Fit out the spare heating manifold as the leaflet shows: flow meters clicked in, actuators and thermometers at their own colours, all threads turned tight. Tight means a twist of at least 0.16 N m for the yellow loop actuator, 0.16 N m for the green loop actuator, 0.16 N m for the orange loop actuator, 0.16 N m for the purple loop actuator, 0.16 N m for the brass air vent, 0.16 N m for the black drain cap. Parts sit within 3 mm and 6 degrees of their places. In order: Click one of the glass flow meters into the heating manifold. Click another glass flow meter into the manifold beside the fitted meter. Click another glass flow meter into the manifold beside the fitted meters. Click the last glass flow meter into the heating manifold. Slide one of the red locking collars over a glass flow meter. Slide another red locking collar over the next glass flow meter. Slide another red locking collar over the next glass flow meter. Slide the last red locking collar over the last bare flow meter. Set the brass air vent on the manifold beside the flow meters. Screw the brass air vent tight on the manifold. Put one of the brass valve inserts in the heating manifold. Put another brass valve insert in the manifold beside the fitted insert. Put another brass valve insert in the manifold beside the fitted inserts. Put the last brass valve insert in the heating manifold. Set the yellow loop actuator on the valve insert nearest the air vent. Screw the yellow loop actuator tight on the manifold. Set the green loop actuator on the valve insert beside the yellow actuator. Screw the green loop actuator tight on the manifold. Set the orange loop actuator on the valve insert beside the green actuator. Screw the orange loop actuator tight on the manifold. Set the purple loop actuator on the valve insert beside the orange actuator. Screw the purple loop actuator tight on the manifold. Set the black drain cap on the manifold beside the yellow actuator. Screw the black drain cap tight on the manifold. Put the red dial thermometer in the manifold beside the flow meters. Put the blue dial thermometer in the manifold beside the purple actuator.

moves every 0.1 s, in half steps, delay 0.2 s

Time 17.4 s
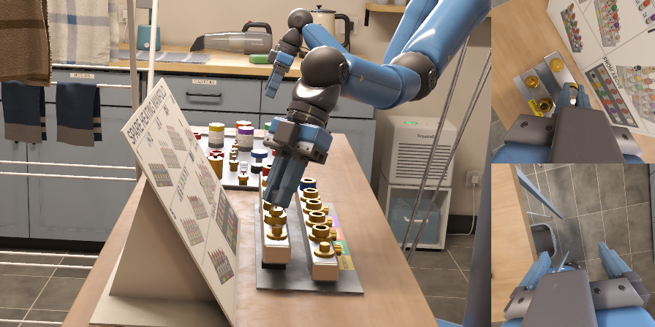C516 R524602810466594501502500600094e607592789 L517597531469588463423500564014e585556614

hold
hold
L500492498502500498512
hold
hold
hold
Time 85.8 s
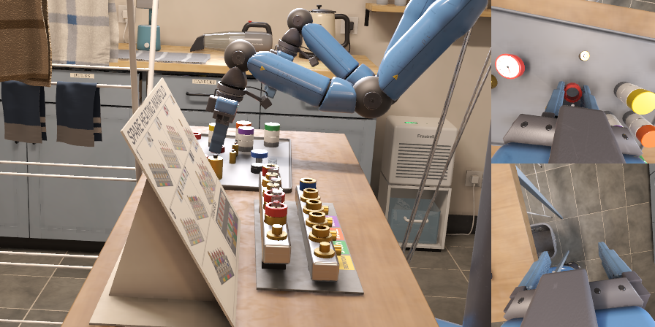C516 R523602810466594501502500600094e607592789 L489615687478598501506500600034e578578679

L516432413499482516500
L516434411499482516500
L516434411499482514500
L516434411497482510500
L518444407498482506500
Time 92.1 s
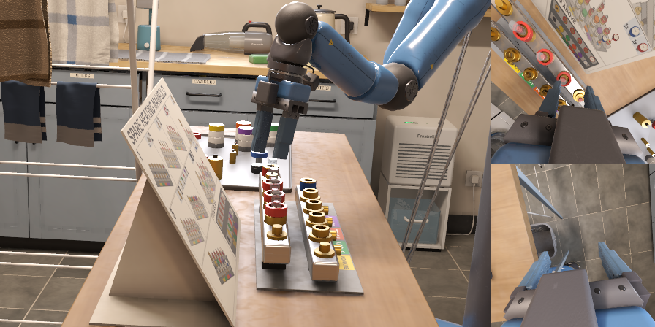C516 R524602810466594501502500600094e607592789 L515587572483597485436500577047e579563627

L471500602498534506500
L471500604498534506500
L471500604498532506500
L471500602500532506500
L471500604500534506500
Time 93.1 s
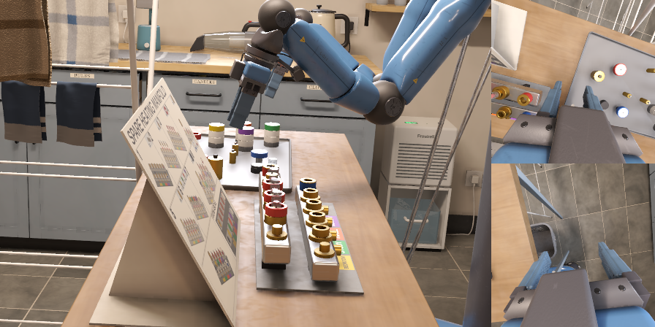C516 R524602810466594501502500600094e607592789 L499587629467594497494501600044e579576653

L473498604502534502500
L473500604502534502500
L473500606502534502500
L475502605502532502500
L475504605502532502500
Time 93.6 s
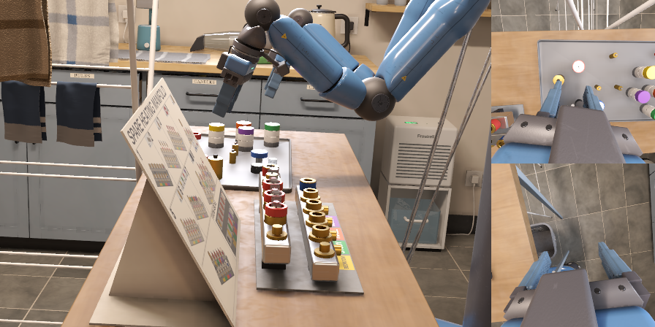C516 R524602810466594501502500600094e607592789 L491587658467594508526501597044e576576663

L475512605504534502500
L475520605504534504500
L475528601504532504500
L475532601504532504500
L475534601502532504500
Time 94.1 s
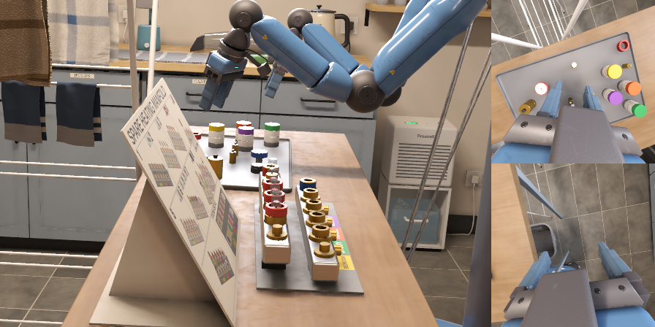C516 R524602810466594501502500600094e607592789 L484590687469593520555500584044e573574673

L477534599502532504500
L477534599504532504500
L475532599504532504500
L478534597504532502500
L478532593504530502500
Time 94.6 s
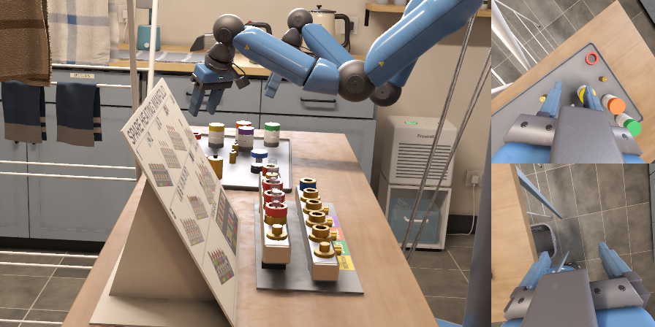C516 R524602810466594501502500600094e607592789 L477600715474591531578500563044e569570683

L483528577504524502500
L486520555504518502500
L492512532502510502500
L497504514
L500500504500502500500
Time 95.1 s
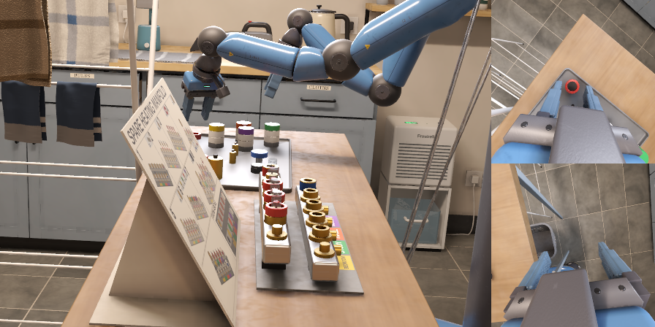C516 R523602810466594501502500600094e607592789 L472607736481590539590500543044e561559692

hold
hold
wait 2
L500500498
hold
hold
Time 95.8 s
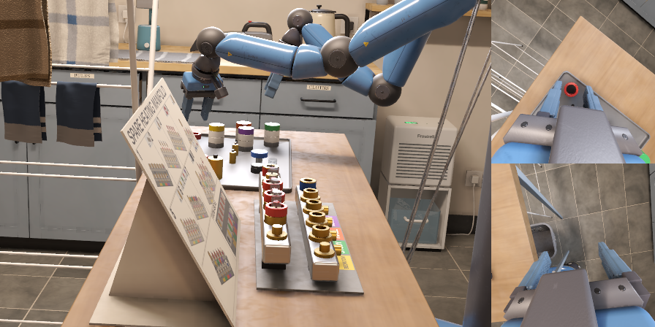C516 R524602810466594501502500600094e607592789 L472608737482590539591500542044e560557693

hold
L500504500
L502510500
L502522500
L500536500
L500542500
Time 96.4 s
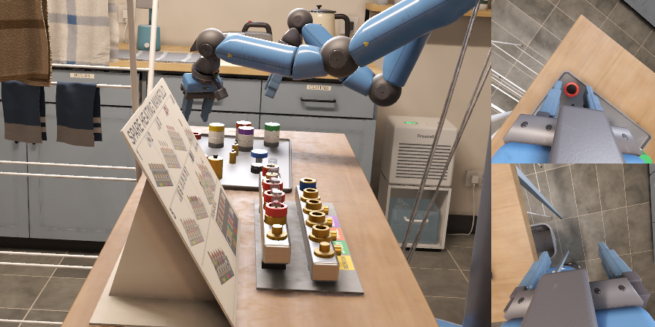C516 R524602810466594501502500600094e607592789 L472609737482590539591500542044e560558693

L500538500
L502526500
L500514500
hold
L500500500
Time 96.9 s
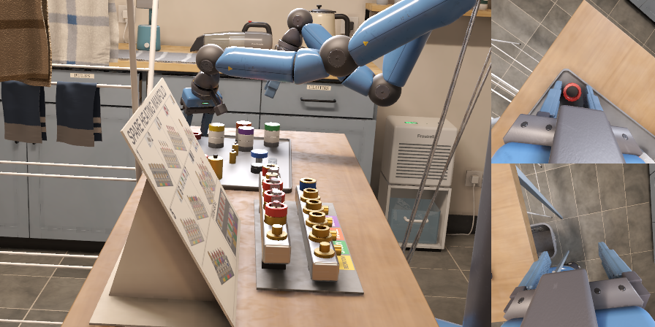C516 R523602810466594501502500600094e607592789 L472619737482590539591500542044e560557693

hold
L500498500500500500460
L500498500500500500460
L500500500500500502460
hold
L502500500500500500462
hold
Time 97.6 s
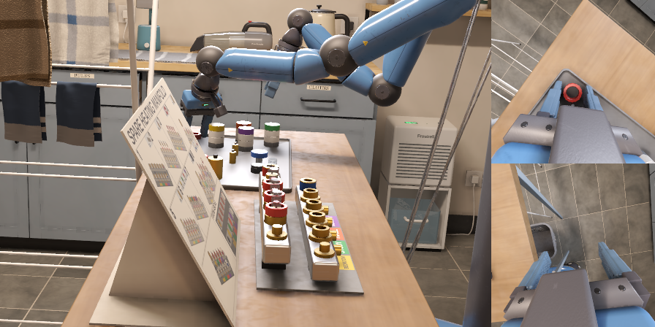C516 R524602810466594501502500600094e607592789 L472619737481590539591500542038e560557693

hold
hold
L500490498
L500478496500498500500
L505458486500494500500
L508440472500490500500
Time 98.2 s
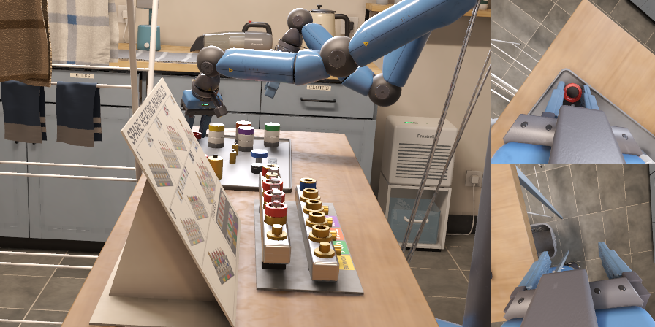C516 R524602810466594501502500600094e607592789 L472619737481590539591500542034e560557693

L513432449502484500500
L519432429502476500500
L522436415500472498500
L522438411500470498500
L524440409500470498500
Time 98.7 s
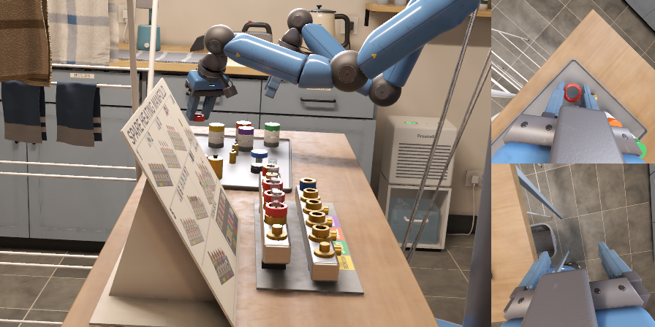C516 R524602810466594501502500600094e607592789 L475603726476590537584501554034e566566688

L524442407498468498500
L524442405498468500500
L524446403500468500500
L527464400500466500500
L527482394500464498500
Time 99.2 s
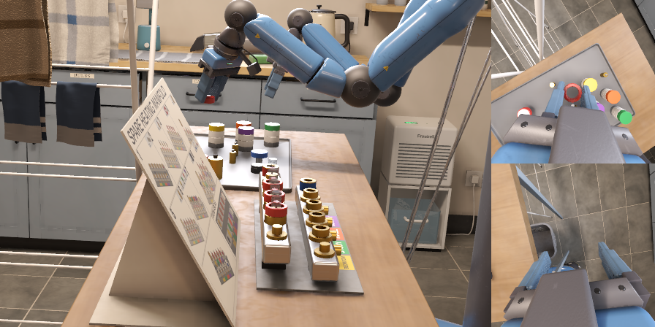C516 R524602810466594501502500600094e607592789 L482587701466590528565500576034e571573678

L527494392500464498500
L529498390500464500500
L531500390500462500500
L529500392498462500500
L529500392498464500500
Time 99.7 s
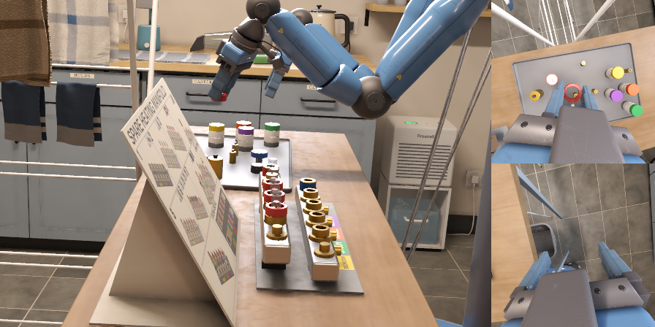C516 R524602810466594501502500600094e607592789 L489582672459590517537500593034e577577668

L531500392500464500500
L531500392500464498500
L531500392500464498500
L531500392498462500500
L531500392498462500500
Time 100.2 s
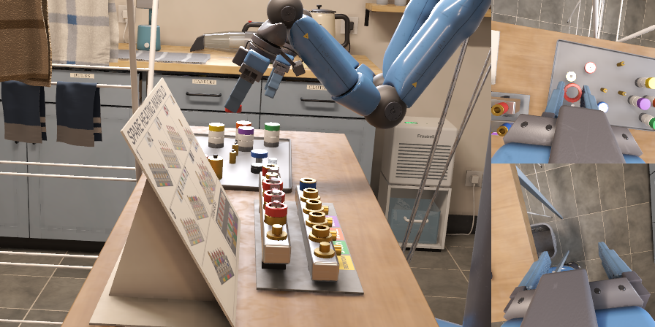C516 R524602810466594501502500600094e607592789 L498582642456590502503499600034e583580659

L531498392498464500500
L531498392500464500500
L533500392500464500500
L533504394498464500500
L533512396498464500500
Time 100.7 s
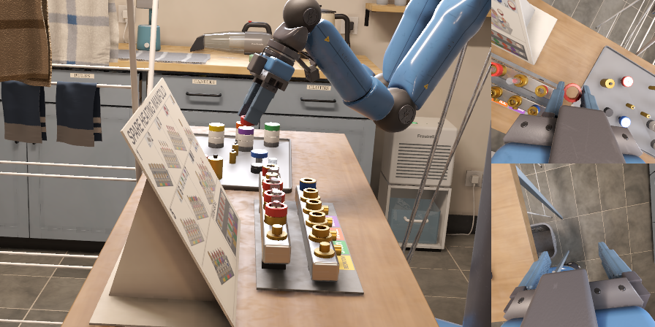C516 R524602810466594501502500600094e607592789 L506582612458590486468500595034e586579649

L531518402500466500500
L525524422500474500500
L520526443498480500500
L512518467498488500500
L505508486
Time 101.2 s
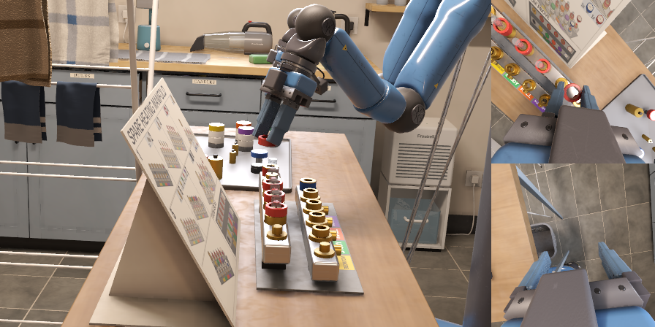C516 R524602810466594501502500600094e607592789 L515586585465590475440499580034e588578640

L502502496500498500500
L500500500
hold
hold
hold
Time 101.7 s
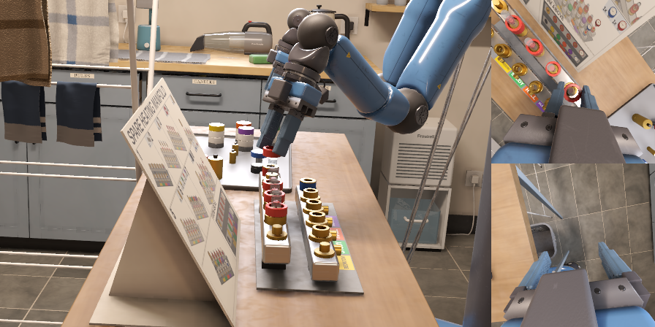C516 R524602810466594501502500600094e607592789 L516588581467590472436500576034e589578639

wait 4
L502510500
L502522500
L502526500
L502524500
L500524500
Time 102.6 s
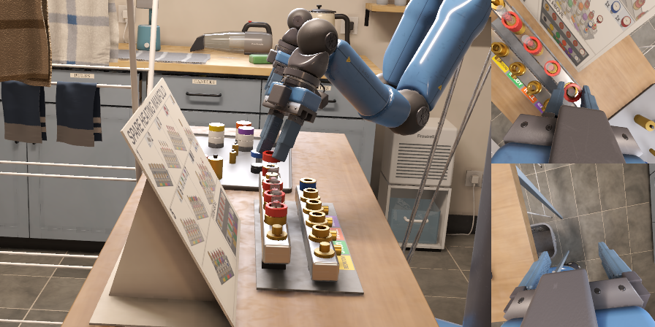C516 R524602810466594501502500600094e607592789 L517592581467590472436500577034e590579640

L500524500
L500516500
L500510502
L500510502
L500510500
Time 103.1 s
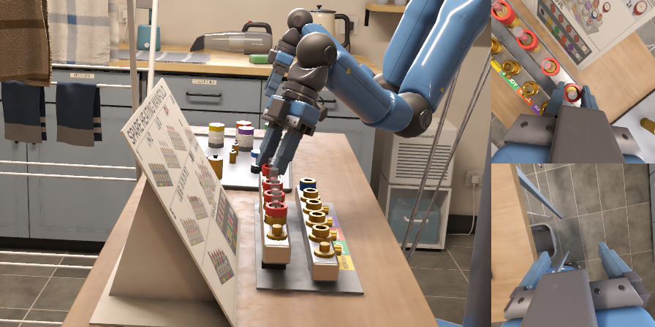C516 R524602810466594501502500600094e607592789 L517597581466590472436500576034e592580642

L500510500
L500506500
L500504500
hold
hold
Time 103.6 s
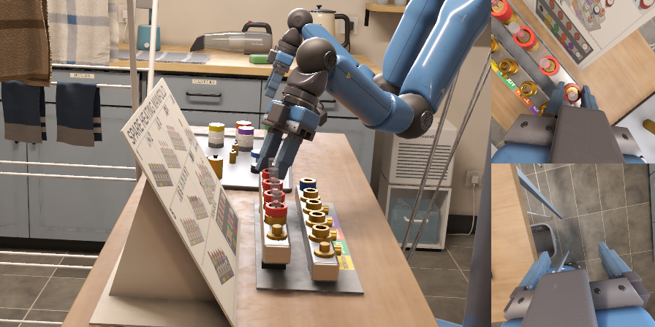C516 R524602810466594501502500600094e607592789 L517600581467590472436500576034e593581642

L500500500500500500513
hold
hold
hold
hold
hold
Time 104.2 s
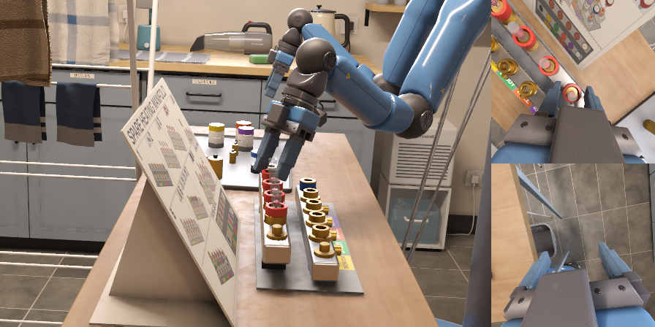C516 R524602810466594501502500600094e607592789 L516600581467590472436500577047e593581642

L500490500
L500478502
L500458504
L498442506500498500500
L493444518502492498500
L486458535504486498500
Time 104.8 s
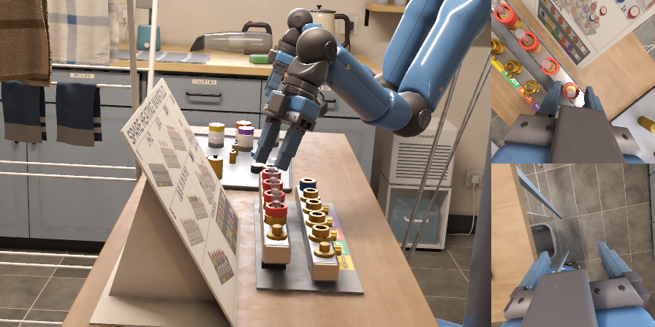C516 R524602810466594501502500600094e607592789 L516593581466590472435500576047e591580641

L476476555504480498500
L469492568506476498500
L465500578508474499500
L464502582510472501500
L464504584514470501500
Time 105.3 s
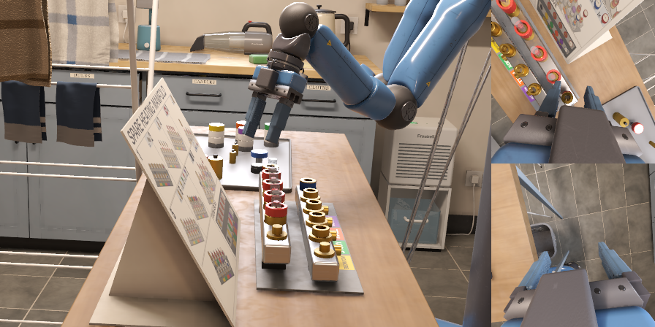C516 R524602810466594501502500600094e607592789 L511586595473592471423498564047e584577644

L464510586518472499500
L464522586520472497500
L464532586520472495500
L466538586520474493500
L468540584522474493500
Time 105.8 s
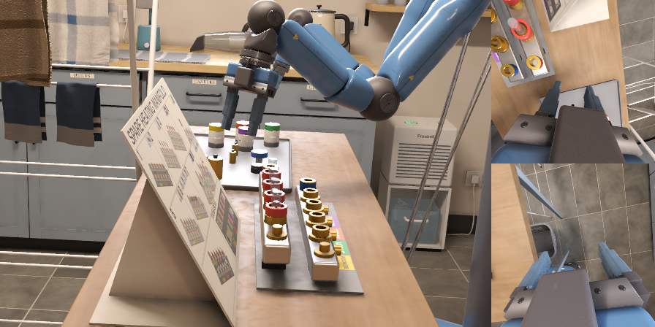C516 R524602810466594501502500600094e607592789 L501589618481596478409491540047e577574653

L471540580523474491500
L473538574521476487500
L476534561517480487500
L483530547513486489500
L492520530509492493500
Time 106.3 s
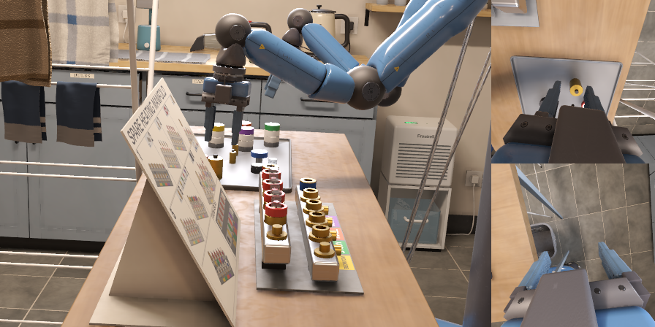C516 R524602810466594501502500600094e607592789 L492600640495600494401496515047e569570659

L495510514504496496500
hold
hold
hold
hold
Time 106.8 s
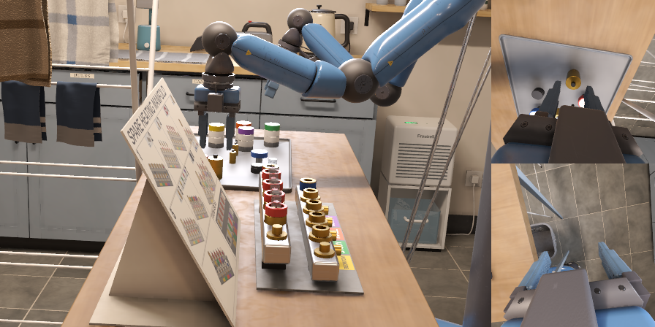C516 R524602810466594501502500600094e607592789 L490604646500600499400500509047e566566661

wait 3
L500504500
L500510498
L500524498
L500538498
L500544500
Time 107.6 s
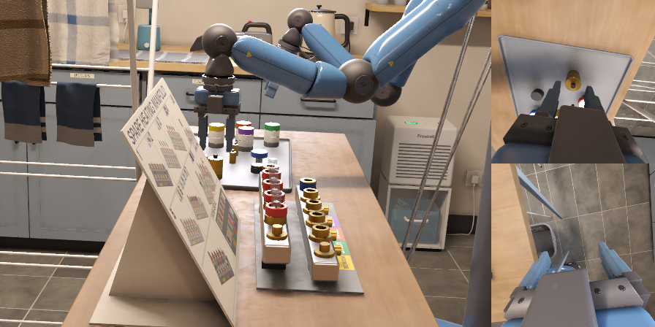C516 R524602810466594501502500600094e607592789 L490606645500600499400500509047e566566661

L500542500
L500530500
L500514500
L500504500
hold
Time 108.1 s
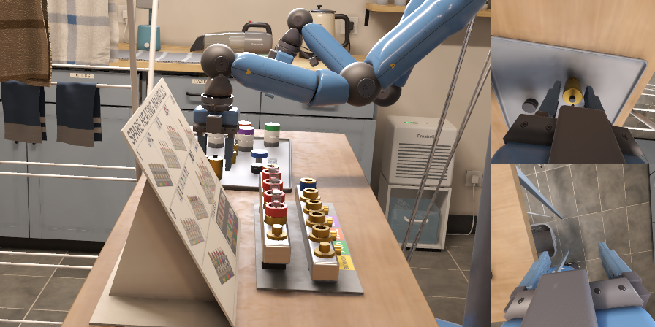C516 R524602810466594501502500600094e607592789 L490616645500600500400500509047e567568661

hold
L502500500502500500460
L502500500502500500460
L500500500500500500460
L500498500500500500462
hold
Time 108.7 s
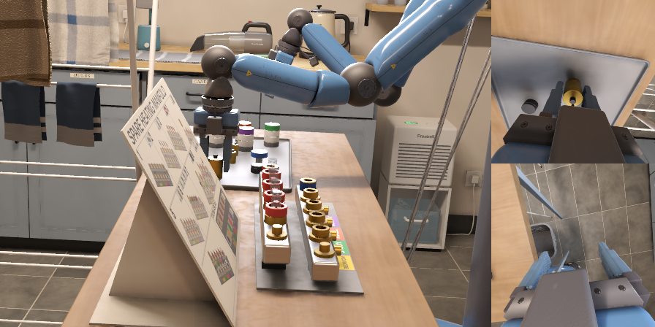C516 R524602810466594501502500600094e607592789 L490617645500600500400500509034e568568661

hold
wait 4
L500492498500498500500
L503484492500496502500
L505466480498490504500
L510452469498482506500
